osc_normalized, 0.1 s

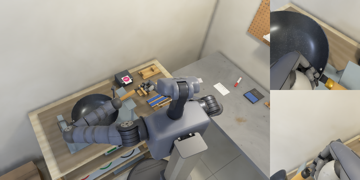R 503 -24 233, 17 96 -22, 99 -15 8, 0, tips 21 44 80, 17 49 124, 6 43 75, -10 40 66, -22 38 60. L 460 183 197, 36 -55 -76, -41 -82 40, 0, tips 21 -44 80, 16 -54 126, 6 -44 74, -10 -40 66, -22 -39 60. Base. Camera -412 401 1478, 57 -24 -78, -36 -93 2

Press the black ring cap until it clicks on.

[-0.001, 0.006, -0.001, 0.000, 0.000, 0.000, 1.00, 0.000, 0.000, 0.000, 0.000, 0.000, 0.000, 0.000, 0.000, 0.000, 0.000, 0.000, 0.000, 0.000, 0.000, 0.000, -0.003, -0.008, 0.001, 0.000, 0.000, 0.000, 1.00, 0.000, 0.000, 0.000, 0.000, 0.011, -0.007, 0.000, 0.000, 0.000, 0.000, 0.000, 0.000, 0.000, 0.000, 0.000, 0.000, 0.000, 0.000]
